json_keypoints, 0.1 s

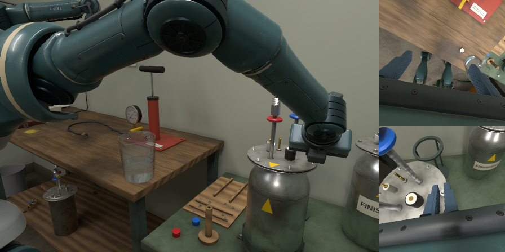R 308 -718 989, 76 -10 -64, -12 -99 1, 10. L 483 28 1175, 0 0 -100, 0 -100 0, 110. Base. Camera -316 -609 1231, 91 31 -29, 32 -95 0
{"right": {"points": [216.5, -705.8, 1066.1, 309.8, -702.8, 989.3, 306.3, -732.5, 989.6]}, "left": {"points": [483.2, 27.6, 1295.2, 483.3, -37.5, 1175.3, 483.3, 92.5, 1175.2]}, "base": [0.0, 0.0, 0.000]}

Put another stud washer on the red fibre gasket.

{"right": {"points": [219.8, -705.4, 1056.5, 312.3, -707.0, 979.4, 310.0, -726.8, 979.6]}, "left": {"points": [483.8, 26.8, 1295.0, 483.8, -38.2, 1174.9, 483.8, 91.8, 1175.0]}}
